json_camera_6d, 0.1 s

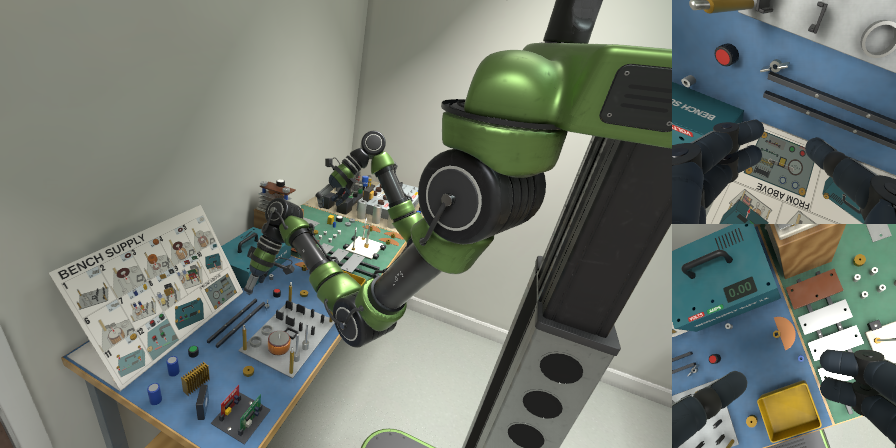R -26 -63 1188, -40 70 59, 66 -23 71, 52, tips 0 -36 132, 12 34 133, -12 34 133. L -230 167 1040, -35 66 66, -27 60 -75, 34, tips 0 26 145, 12 -25 147, -12 -25 147. Base. Camera 1556, 9 -88 -46
{"right": {"position": [-0.026, -0.063, 1.188], "rotation": [-0.637, -0.676, 0.369, 0.660, -0.232, 0.714], "gripper": 0.052, "thumb": [0.000, -0.036, 0.132], "index": [0.012, 0.034, 0.133], "middle": [-0.012, 0.034, 0.133]}, "left": {"position": [-0.230, 0.167, 1.040], "rotation": [0.895, 0.445, 0.028, -0.275, 0.600, -0.751], "gripper": 0.034, "thumb": [0.000, 0.026, 0.145], "index": [0.012, -0.025, 0.147], "middle": [-0.012, -0.025, 0.147]}, "base": [0.000, 0.000, 0.000]}

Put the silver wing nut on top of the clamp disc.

{"right": {"position": [-0.026, -0.063, 1.188], "rotation": [-0.637, -0.676, 0.369, 0.660, -0.232, 0.714], "gripper": 0.053, "thumb": [0.000, -0.036, 0.132], "index": [0.012, 0.035, 0.134], "middle": [-0.012, 0.034, 0.134]}, "left": {"position": [-0.217, 0.165, 1.042], "rotation": [0.841, 0.466, -0.275, -0.478, 0.403, -0.780], "gripper": 0.034, "thumb": [0.000, 0.027, 0.146], "index": [0.012, -0.025, 0.147], "middle": [-0.012, -0.025, 0.147]}, "base": [0.000, 0.000, 0.000]}
